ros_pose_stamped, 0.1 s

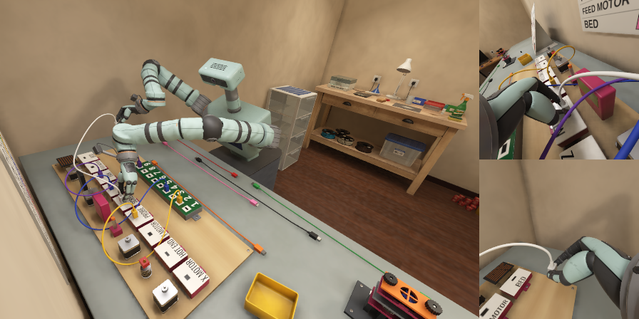R 578 -269 157, 71 -1 -71, -1 -100 0, 5, tips 13 26 104, 13 49 105, 6 38 53. L 724 81 53, 37 2 -93, 2 -100 -1, 3, tips 14 -28 104, 13 -50 105, 5 -37 53. Base. Camera 911 686 565, -68 -53 -51, -67 74 12
right_pose: {position: {x: 0.5778, y: -0.2688, z: 0.1571}, orientation: {x: 0.924, y: -0.004, z: 0.383, w: 0.003}}
right_gripper: {position: 0.0049}
right_thumb: {thumb_x: 0.0130, thumb_y: 0.0261, thumb_z: 0.1044}
right_index: {index_x: 0.0132, index_y: 0.0491, index_z: 0.1055}
right_middle: {middle_x: 0.0057, middle_y: 0.0380, middle_z: 0.0531}
left_pose: {position: {x: 0.7244, y: 0.0811, z: 0.0534}, orientation: {x: -0.982, y: -0.011, z: -0.191, w: 0.007}}
left_gripper: {position: 0.0028}
left_thumb: {thumb_x: 0.0141, thumb_y: -0.0284, thumb_z: 0.1041}
left_index: {index_x: 0.0131, index_y: -0.0501, index_z: 0.1052}
left_middle: {middle_x: 0.0055, middle_y: -0.0373, middle_z: 0.0532}
base: {forward: 0.0000, left: 0.0000, turn_left: 0.000}

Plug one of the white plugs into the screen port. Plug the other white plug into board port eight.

right_pose: {position: {x: 0.5770, y: -0.2689, z: 0.1574}, orientation: {x: 0.924, y: -0.004, z: 0.384, w: 0.003}}
right_gripper: {position: 0.0000}
right_thumb: {thumb_x: 0.0146, thumb_y: 0.0420, thumb_z: 0.0994}
right_index: {index_x: 0.0155, index_y: 0.0352, index_z: 0.0999}
right_middle: {middle_x: 0.0057, middle_y: 0.0381, middle_z: 0.0531}
left_pose: {position: {x: 0.7244, y: 0.0811, z: 0.0463}, orientation: {x: -0.982, y: -0.011, z: -0.191, w: 0.007}}
left_gripper: {position: 0.0000}
left_thumb: {thumb_x: 0.0181, thumb_y: -0.0564, thumb_z: 0.0911}
left_index: {index_x: 0.0191, index_y: -0.0221, index_z: 0.0912}
left_middle: {middle_x: 0.0054, middle_y: -0.0373, middle_z: 0.0530}
base: {forward: 0.0002, left: 0.0000, turn_left: 0.000}
